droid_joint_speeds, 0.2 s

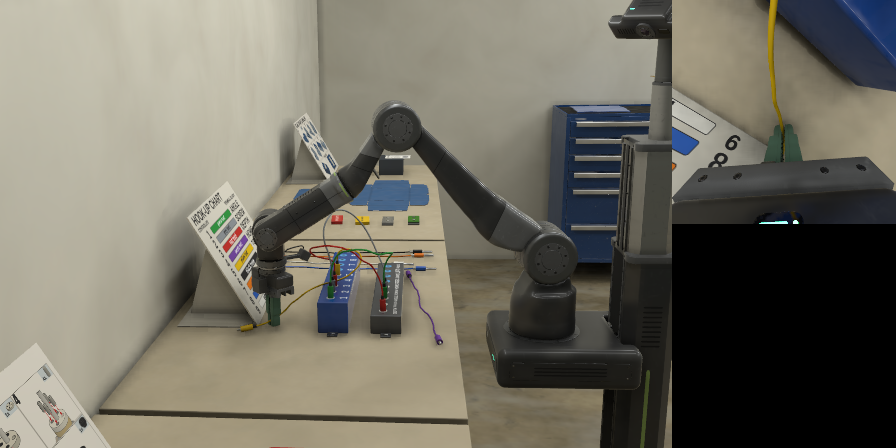R joints -5 55 66 0 58 143, 672 -11 816, 0 0 -100, -67 74 0, 3. Torso joints 406. Base. Camera 369 1689 1487, 9 -96 -25, -100 -8 -2

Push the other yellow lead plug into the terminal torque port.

[-0.25, -0.01, -0.04, 0.00, 0.05, -0.34, 1.00, 0.000, 0.000, 0.000, 0.00]
